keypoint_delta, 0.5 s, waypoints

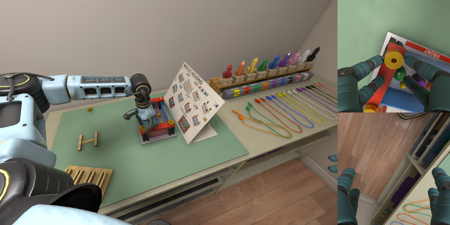R 473 330 104, 0 100 0, -76 0 65, 112, tips 19 -66 131, 19 66 131, -19 66 131, -19 -66 131. L -101 486 398, 0 100 0, -62 0 78, 31, tips 19 24 131, 19 -23 131, -19 -23 131, -19 23 131. Base. Head 27 45. Camera 604, 0 71 71, 100 0 0

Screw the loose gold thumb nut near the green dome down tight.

R499500500501499501500500499i500500500m500500500r500500500 L480500507481501451518501551t500500500i500500500m500500500r500500500 B500500500
